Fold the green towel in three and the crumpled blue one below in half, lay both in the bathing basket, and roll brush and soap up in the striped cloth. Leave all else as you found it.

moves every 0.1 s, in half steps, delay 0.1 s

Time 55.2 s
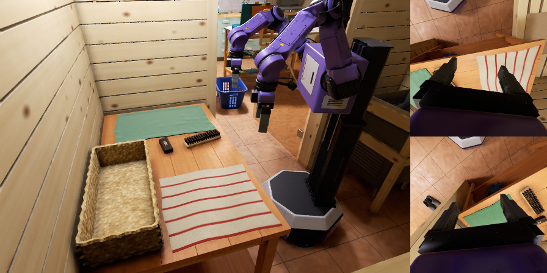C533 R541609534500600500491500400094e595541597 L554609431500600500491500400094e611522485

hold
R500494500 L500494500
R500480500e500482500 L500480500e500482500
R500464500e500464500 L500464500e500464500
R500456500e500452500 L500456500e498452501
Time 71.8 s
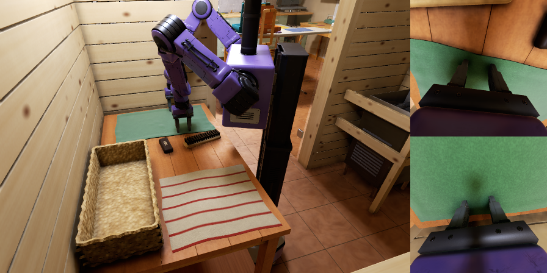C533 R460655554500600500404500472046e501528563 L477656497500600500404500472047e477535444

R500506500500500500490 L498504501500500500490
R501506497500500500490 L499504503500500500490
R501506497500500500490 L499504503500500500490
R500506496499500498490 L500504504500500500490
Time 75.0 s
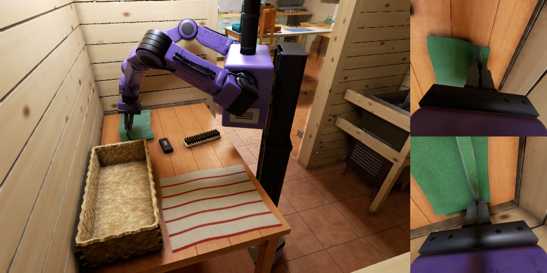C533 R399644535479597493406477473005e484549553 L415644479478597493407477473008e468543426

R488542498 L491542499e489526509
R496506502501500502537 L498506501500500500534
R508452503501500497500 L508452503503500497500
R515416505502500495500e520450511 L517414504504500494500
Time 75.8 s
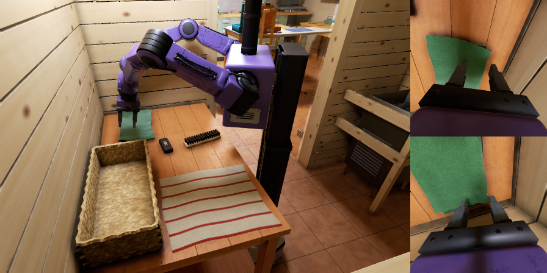C533 R399638535480598494406479473050e484549553 L415639479479598494406479472050e469543424

hold
hold
R504498500
R503498501 L503498501
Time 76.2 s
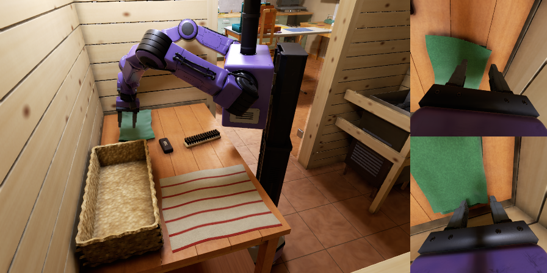C533 R398639535480598494406479473050e484549553 L415639480480598494406479472050e469543424

hold
hold
hold
R502498499
B493500501
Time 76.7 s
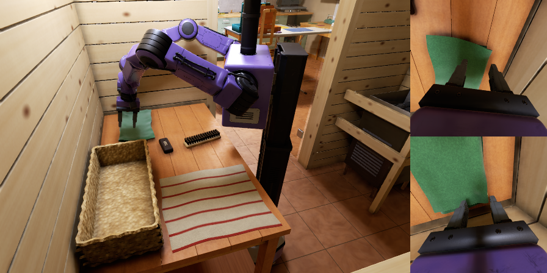C533 R398639535480598494406479473050e484549553 L415639480480598494406479472050e469542424

B481500504
B467500509
B456499512
B447499515
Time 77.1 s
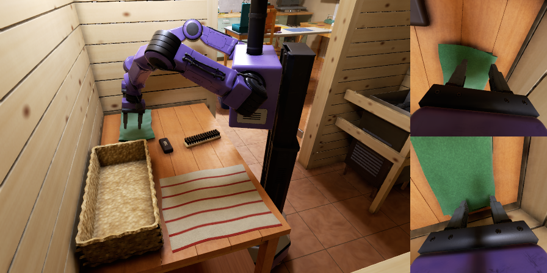C533 R407639532481598494406480471050e491549551 L424639476480598493407479471050e477543422

L504496498 B441499515
B437499515
B437499515
B441499514
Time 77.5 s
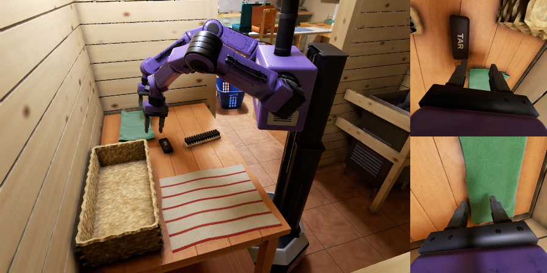C533 R428639522481598493408479467050e512549545 L447639468480598493408479467050e504542416

B448499513
B457499511
B468500507
B481500503
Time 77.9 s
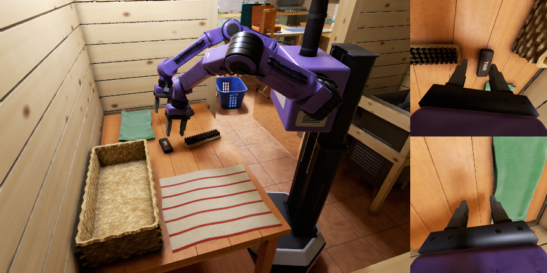C533 R451638513481598492409479463050e532549540 L473638459480598492410479463050e530542410

hold
hold
hold
hold
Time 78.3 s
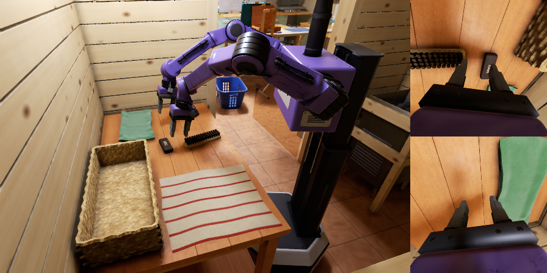C533 R453639513481598492409479463050e537549539 L475639459481598492410479463050e535542410

hold
hold
hold
hold
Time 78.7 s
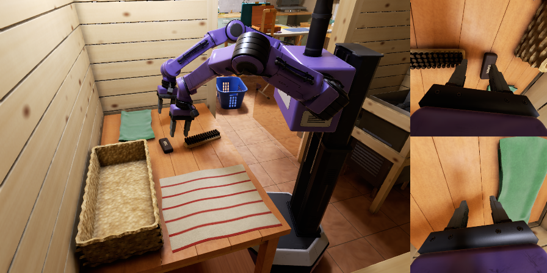C533 R454638512481598492409479463050e537549539 L476639459480598492410479463050e535542410

R546500500503486497500
R595496499505472496500
R627494498507464495500
R632494498506462493500
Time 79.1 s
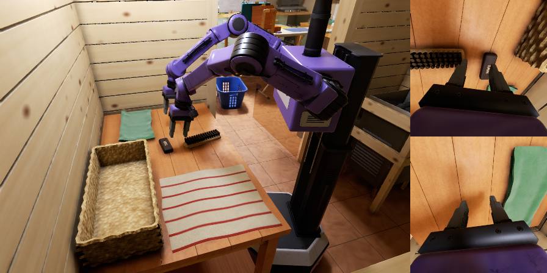C533 R464638512483598492414481453050e540543541 L475639459481598492410479463050e535543410

R630496499508462492500e549438529
R626498501508462492503e550446526
R628498500508462492500e551450522
R631496501507460491500
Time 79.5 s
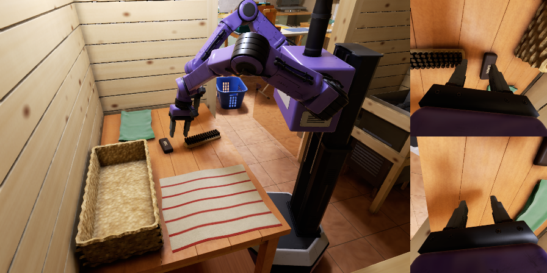C533 R488638512488599493428487432053e550530546 L475639459481598492410479463050e535543410

R631496501507460491500
R628496500507462491500
R626498501508462492500
R624502500508462492500e545470505
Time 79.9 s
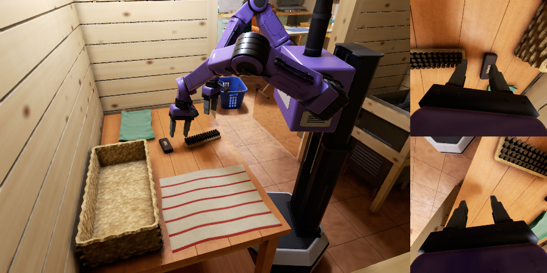C533 R513637512494600495446493416053e560521548 L476639459481598492410479463050e535543410

R616516496509460496500e534478494
R598526495508462499500e520486485
R561522496504474500500e501502506
R527510497e482518545
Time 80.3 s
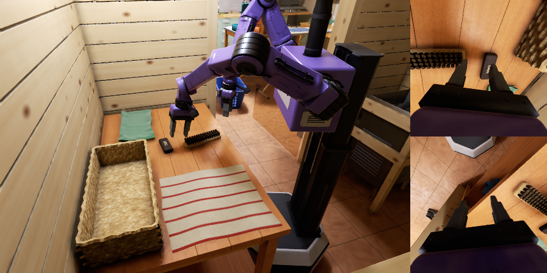C533 R531640512496600499467498406053e567516547 L476639459481598492410479463050e535543410

Re471534575
Re469544585
Re469554587
Re470564589
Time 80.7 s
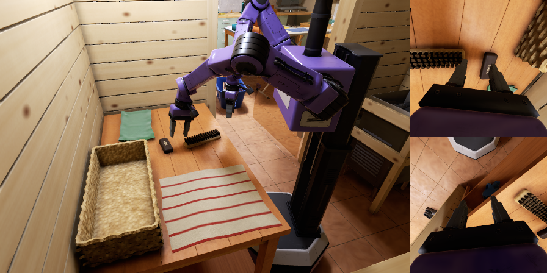C533 R535641512497600500471499404053e563521558 L475639459481598492410479463050e535542410

Re471574586
Re475582580
Re479586574
R501504502500498500500e482588564
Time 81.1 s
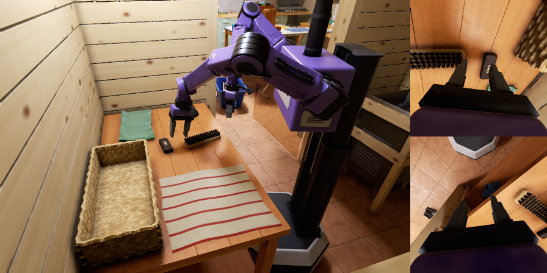C533 R535641512497600500471499404053e558534575 L476639459481598492410479463050e535542410

R516528496502486506500e475570532
R534562488503472512500e463550494
R540592481504464516500e446544464
R534606477503460518500e435554449
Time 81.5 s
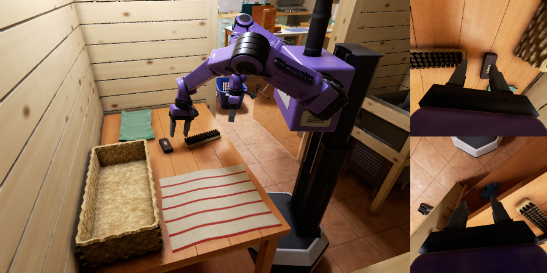C533 R538648511492600501482499402053e553548581 L476639459481598492410479463050e535542410

R523614477501460523500e433572446
R517618478499462524500e439586448
R507620482496464526500e455610467
R499620483496468528500e468624477
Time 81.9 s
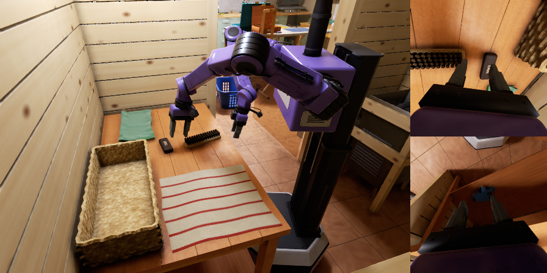C533 R542670506478598498507500400053e540561572 L475639459481598492410479463050e535542410

R489618485495472528500
R478616483495476528500
R464612481493482525500
R450606480494486522500
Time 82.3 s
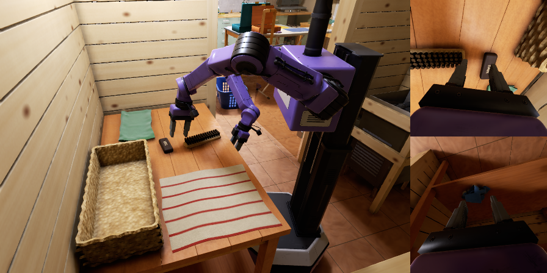C533 R539692503462592491525500403053e536584567 L476639459481598492410479463050e535542410

R436598477493492520500
R428594474495496519500
R423592472495498519500
R424588474494498518500
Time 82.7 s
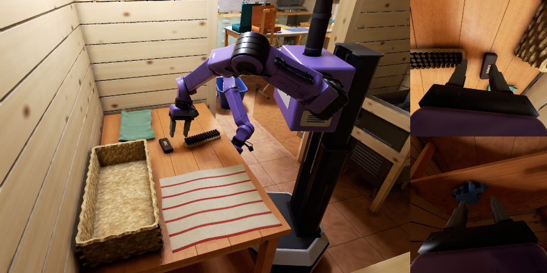C533 R527711498451586486529500404053e537600560 L476639459481598492410479463050e535542410

R446560481
R475528491498500505500
hold
hold
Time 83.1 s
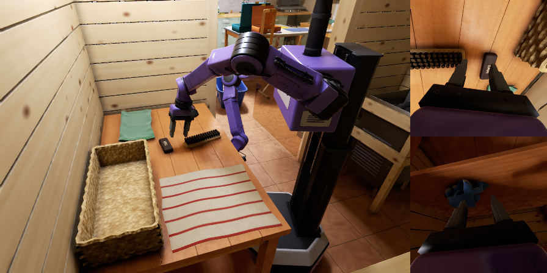C533 R518721495445582484529500404053e539609554 L475639459481598492410479463050e535542410

hold
hold
R498500501
R496502502
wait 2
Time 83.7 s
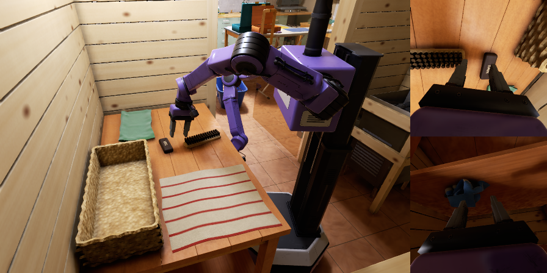C533 R518722495445582484529500404053e539609554 L476639459481598492410479463050e535542410

hold
R476526484
R452554468
R438570457
R439570459
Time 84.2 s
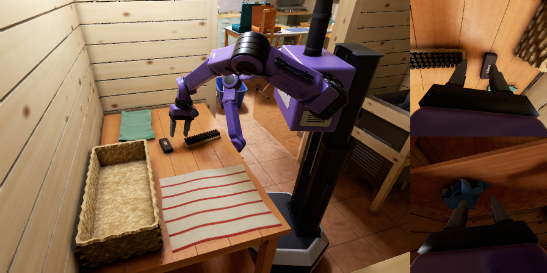C533 R515725494445582483529500404053e539613549 L476639459481598492410479463050e535542410

R443566463
R448562470
R458556477
R466550482
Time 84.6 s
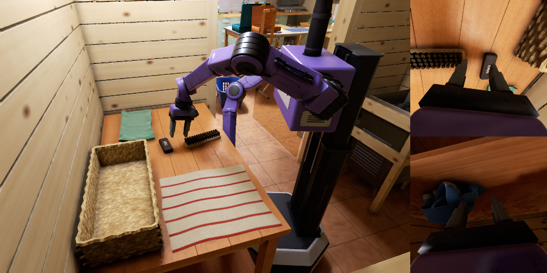C533 R502740485445582484529500404053e545622536 L476639459481598492410479463050e535542410

R473548488
R477542492500500500490
R485526495
R496514500499500498481
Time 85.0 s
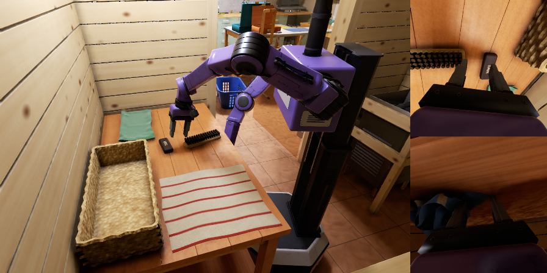C533 R496748483445582484529501404051e556632524 L476639459481598492410479463050e535542410

R500514500
R503514501497500497490
R503514503
R505514502495500498490
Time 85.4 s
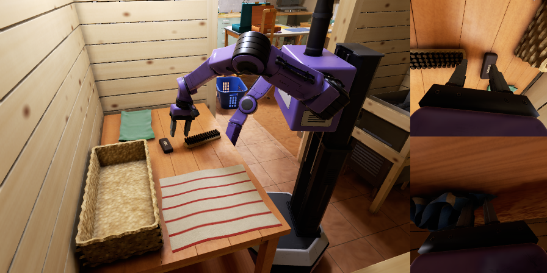C533 R495749483444581485529503404023e558633522 L476638459480598492410479463050e535542410

R505514502496500495487
R507514501496500495493
R507514501496498495494
hold
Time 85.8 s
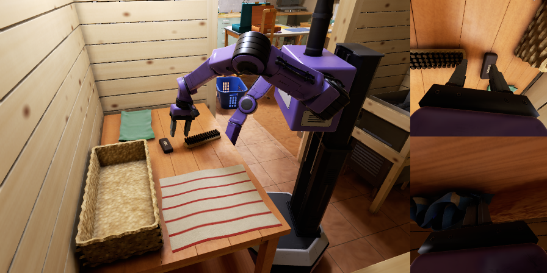C533 R494748484444581485529502404007e558633522 L476638459480598492410479463050e535542410

hold
hold
hold
R522502510497500499500
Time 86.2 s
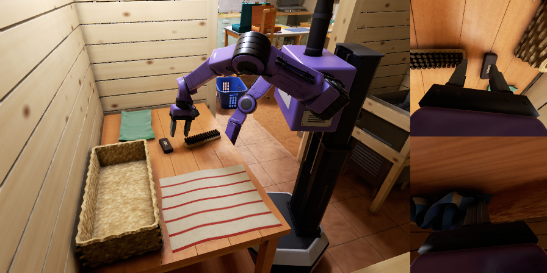C533 R494748484444581484530501404004e557633523 L476638459480598492410479463050e535542410

R535484516498500501500
R543468519497500503500e436448553
R549446523e436436549
R563434532497500503500e442432557
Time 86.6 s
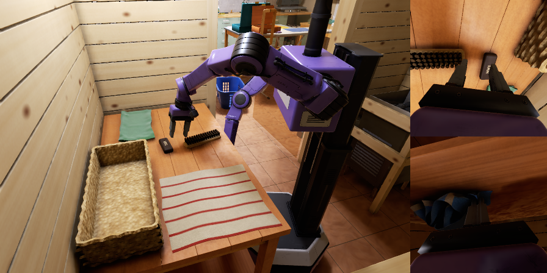C533 R498747485444581483529501404002e550628530 L475639459481598492410479463050e535542410

R572422537
R577418537499500498500
R576414535501500493500
R577412533504500490500
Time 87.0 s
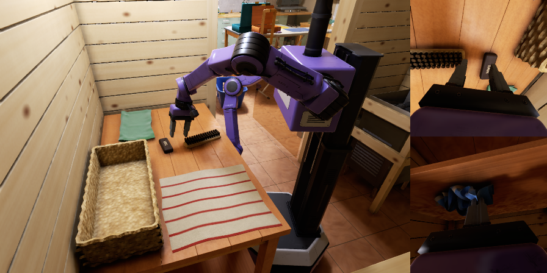C533 R512732492442580482530500404002e540615542 L476639459481598492410479463050e535542410

R573408530505502485500
R571406529506502482500
R566402526508500477500e478406531
R565400525509500475500e481396521
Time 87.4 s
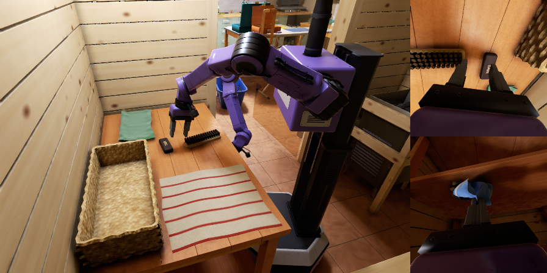C533 R526715498450585485529500404002e535601553 L476639459481598492410479463050e535542410

R556396520508500473500e487388514
R546392517508500473500e493378509 Le500502500
R533388512510500472500e503366501
R525384509511500469500e515354494
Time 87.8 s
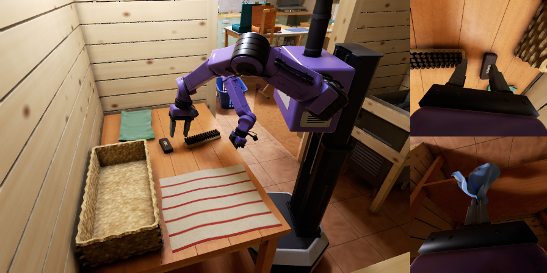C533 R537696502465593489529500404002e532580556 L476639459481598492410479463050e535543410

R515382505509504470500e529348488 L504496498502502499500
R508380503507508471500e546350485 L508490494506502499500
R500378500507516475500e559362495 L516480491513504499500
R496378500506524478500e566386513 L522472486518508497503
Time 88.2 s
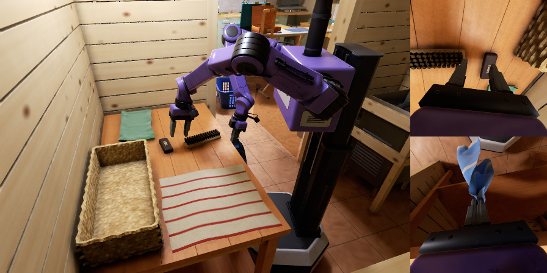C533 R540674504482598495527500404002e537552555 L476638459481598493409480463050e535542408

R493378499504532483500e569412534 L530464483525510494500
R488378498501538487500e570432546 L534456479529512492500
R487378499500542489500e568446547 L538452477532514493500
R486378497500544489500e566454544 L538452477532514493503
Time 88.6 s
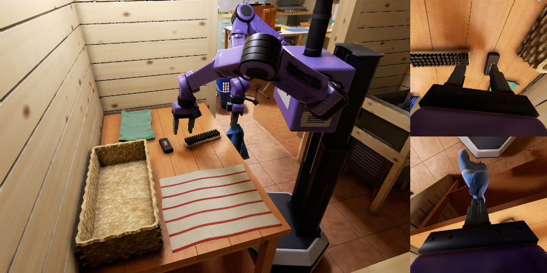C533 R539653504492600499511500401002e550534561 L480633456483598507407487465053e540541394

R484380498499544492500e565458535 L533456480527512493500
R480380498498544496500e566462526 L528464484523508492500
R474380500498542501500e565464520 L519476488516506496500
R470380502498542505500e566466513 L512486493510504498500
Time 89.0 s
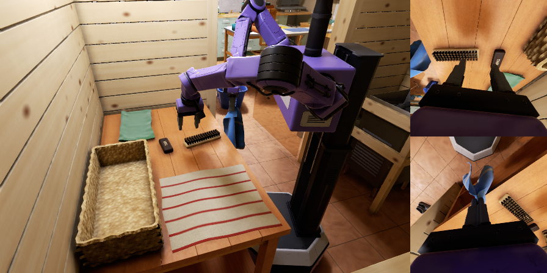C533 R535628503497600499479499402002e563526568 L488623452489595528404497472056e547543377

R470380502499540509500e559470510 L507494497506502498500
R470380500498540512500e542486517
R466382501498540512500e524502525 L502498499
R462384503497540512500e508512525 L501498502503500501500
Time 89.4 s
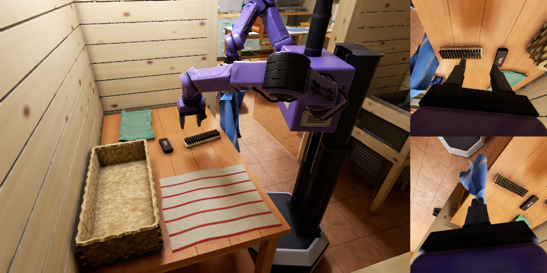C533 R529605503491600499454495411002e574520571 L489621451491594533404500474056e549545374

R454390504494540511500e501512517 L507492501505502502500
R446396501491542510500e503500503 L514486503510502504500
R435404501487542510500e506490489 L522478501517502504500
R426410499483544511500e506486482 L532474504524504505500
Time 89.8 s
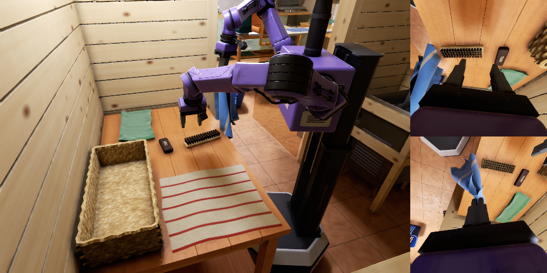C533 R521584504484599498433488427002e575522575 L491620451490593536403500474056e550546371

R416416501479544513500 L538468503528504505500
R409420502477544512500 L541464504531504506500
R408420502477542512500 L544460505534504507500
R408422502477542512500e483494470 L544462505534506507500
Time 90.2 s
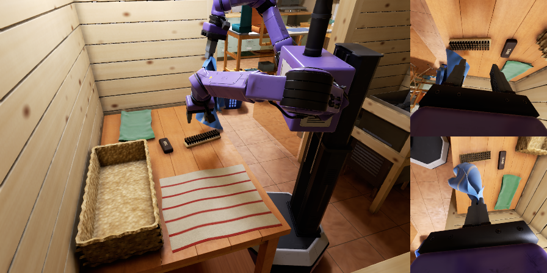C533 R507569503476597493418476448002e575519570 L496615452488586550403500476056e558551361

R432442503483532511500 L532472504524504505500
R466472501 L516486502
R490494502497506503500 L505496502504500500500
hold
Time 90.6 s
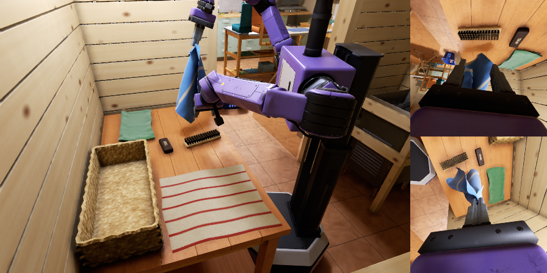C533 R492556504468594487410465473002e572518566 L503608452486575565402500479056e566557354

hold
hold
L499500498
R502498499 L497502499
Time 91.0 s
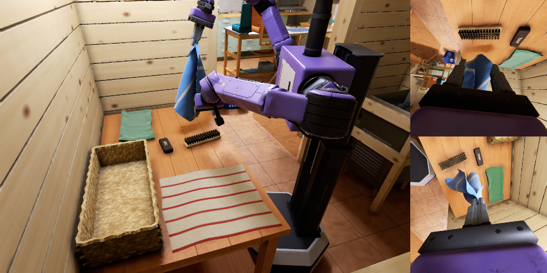C533 R492556504467593487410464474002e573518566 L504608453486574566402500479056e566558354

R502498499 L497502499
hold
hold
hold
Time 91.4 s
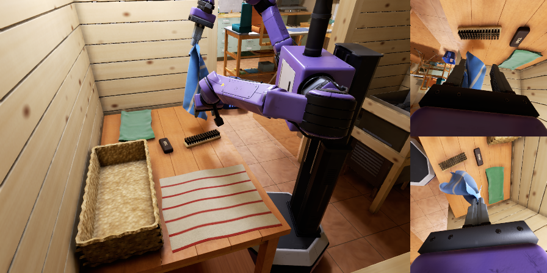C533 R492556504467593487410464473002e573518566 L503609452486574566402500479056e566558354

hold
hold
hold
hold
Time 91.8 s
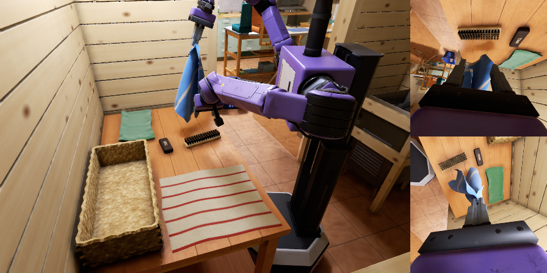C533 R492556504467593487410464473002e573518566 L503609452486574566402500479056e566558354

hold
hold
hold
R500500500
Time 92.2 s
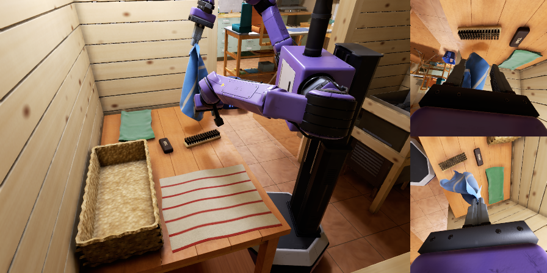C533 R492556504467593487410464473002e573518566 L503609452486574566402500479056e566558354

hold
hold
hold
hold
